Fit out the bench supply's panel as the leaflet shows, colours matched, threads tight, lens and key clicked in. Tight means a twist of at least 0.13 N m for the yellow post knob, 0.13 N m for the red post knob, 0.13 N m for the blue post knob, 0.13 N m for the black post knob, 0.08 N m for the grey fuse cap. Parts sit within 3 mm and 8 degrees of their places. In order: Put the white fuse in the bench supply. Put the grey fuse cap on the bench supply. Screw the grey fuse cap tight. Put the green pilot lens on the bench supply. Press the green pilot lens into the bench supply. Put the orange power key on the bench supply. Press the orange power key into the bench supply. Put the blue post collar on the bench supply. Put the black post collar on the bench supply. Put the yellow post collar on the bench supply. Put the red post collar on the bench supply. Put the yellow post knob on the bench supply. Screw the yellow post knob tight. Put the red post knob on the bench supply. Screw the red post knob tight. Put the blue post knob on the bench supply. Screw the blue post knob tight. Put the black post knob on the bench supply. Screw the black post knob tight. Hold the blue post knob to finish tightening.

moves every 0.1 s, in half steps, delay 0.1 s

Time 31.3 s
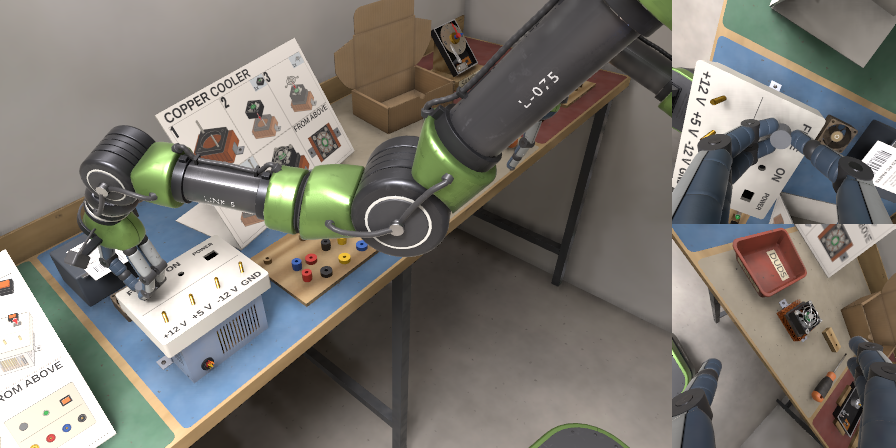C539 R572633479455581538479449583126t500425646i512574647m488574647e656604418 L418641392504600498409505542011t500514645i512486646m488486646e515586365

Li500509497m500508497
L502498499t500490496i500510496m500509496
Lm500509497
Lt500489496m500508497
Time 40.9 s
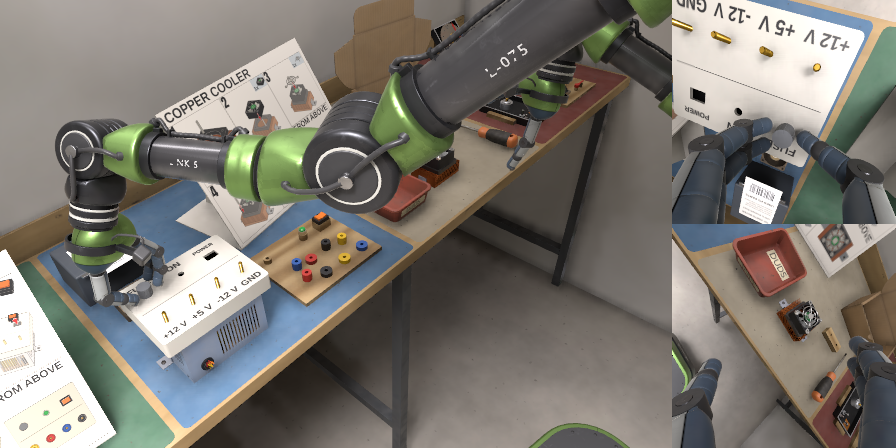C539 R572633479455581538479449583126t500425646i512574647m488574647e656604418 L419642391508597521464523410025t500521645i512479646m488479647e503574371

L510498498499356498500
L509498501499356498500
L509498501499356498500t500502500
L509498501500356500500
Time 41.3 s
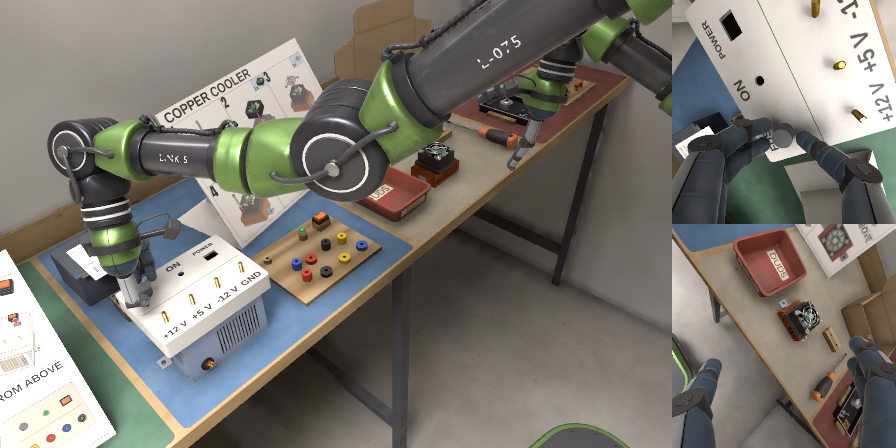C539 R572633479455581538479449583126t500425646i512574647m488574647e656604418 L419642391491597521538523411025t500521645i512479646m488479647e500570372

L507498501500356500500
L508498503500356500500
L508498503501354497500
L506498504502354499500t500501501
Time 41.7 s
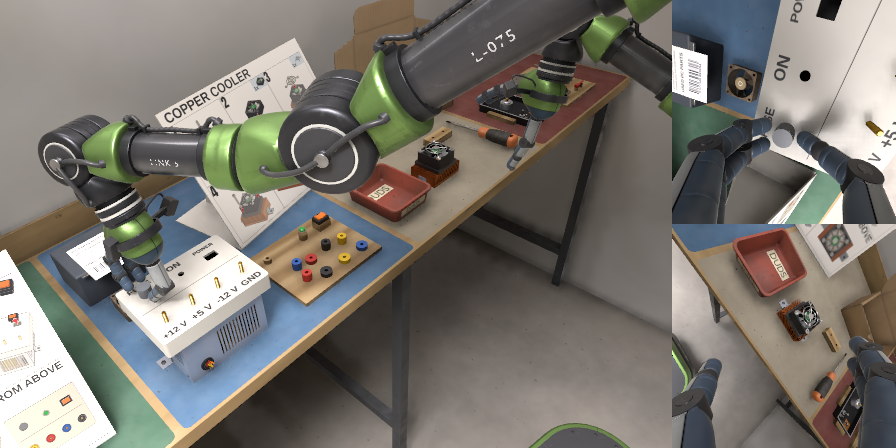C539 R572633479455581538479449583126t500425646i512574647m488574647e656604418 L419642392479597510586523454026t500522645i512479646m488479647e498569371

L504498505502354499500
L502498506502356499500
L502500506502356499500
L500500504502354499500t500502501
